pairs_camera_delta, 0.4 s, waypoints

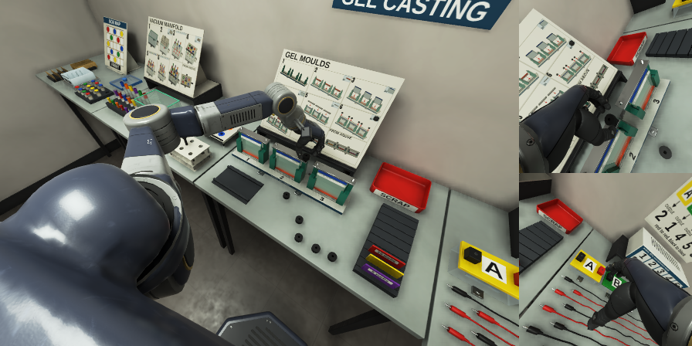R 540 242 337, 0 66 75, 60 -60 53, 96, tips 15 -12 123, 21 106 124, 4 106 125, -13 107 122, -28 104 102. L 160 -65 687, -1 66 75, -94 26 -24, 34, tips 16 -22 124, 23 -71 125, 6 -71 125, -10 -41 65, -21 -39 59. Base. Head 37 49. Camera 617, 0 -66 -75

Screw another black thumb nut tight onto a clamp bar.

R: position x=+0 y=+0 z=+0 | L: position x=+0 y=+45 z=-39 rotation rx=+0.5 ry=-5.6 rz=-7.8 grip=+1 thumb thumb_x=+0 thumb_y=+0 thumb_z=+0 index index_x=+0 index_y=+0 index_z=+0 middle middle_x=+0 middle_y=+0 middle_z=+0 ring ring_x=+0 ring_y=+0 ring_z=+0 little little_x=+0 little_y=+0 little_z=+0 | base forward=+0 left=+0 turn_left=+0.0
